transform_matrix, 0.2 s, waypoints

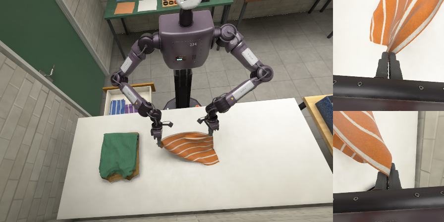R 570 -208 998, 66 0 -76, 76 0 66, 2. L 512 137 973, 46 1 -89, -85 -27 -45, 2. Base. Camera 844 -85 2014, -45 -6 -89, 3 100 -9
right matrix: -0.001 0.755 0.655 0.570 1.000 0.000 0.003 -0.208 0.002 0.655 -0.755 0.998; gripper: 0.002
left matrix: 0.241 -0.852 0.464 0.512 -0.964 -0.266 0.011 0.137 0.114 -0.450 -0.886 0.973; gripper: 0.002
base: 0.000 0.000 0.000

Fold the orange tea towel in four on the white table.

right matrix: 0.000 0.708 0.706 0.548 1.000 -0.001 0.001 -0.198 0.002 0.706 -0.708 1.048; gripper: 0.001
left matrix: 0.112 -0.777 0.619 0.513 -0.991 -0.137 0.007 0.163 0.079 -0.614 -0.785 1.033; gripper: 0.001
